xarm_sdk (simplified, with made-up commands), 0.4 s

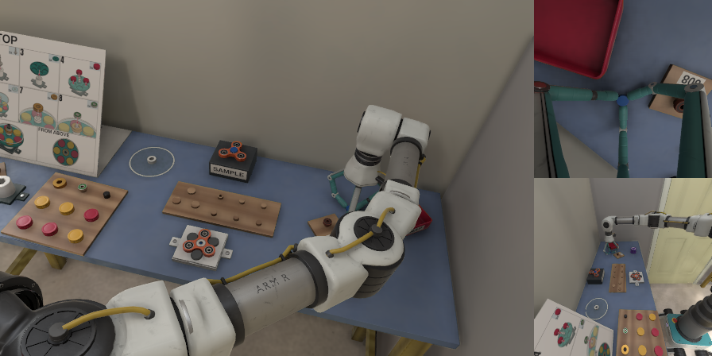R 692 -471 779, 0 0 -100, -49 87 0, 17, tips 0 -15 166, 12 7 167, -13 8 167. Base. Camera -39 -403 1573, 70 15 -70, 28 -96 8
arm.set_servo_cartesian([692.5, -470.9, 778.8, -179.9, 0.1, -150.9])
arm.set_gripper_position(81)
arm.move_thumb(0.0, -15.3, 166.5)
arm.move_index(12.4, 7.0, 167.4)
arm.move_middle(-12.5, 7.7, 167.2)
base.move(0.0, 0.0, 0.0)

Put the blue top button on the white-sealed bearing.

arm.set_servo_cartesian([682.9, -454.7, 803.0, -174.8, 5.7, -150.6])
arm.set_gripper_position(10)
arm.move_thumb(0.0, -13.5, 165.8)
arm.move_index(9.5, 5.4, 166.4)
arm.move_middle(-9.9, 5.4, 165.4)
base.move(0.1, 0.0, 0.0)
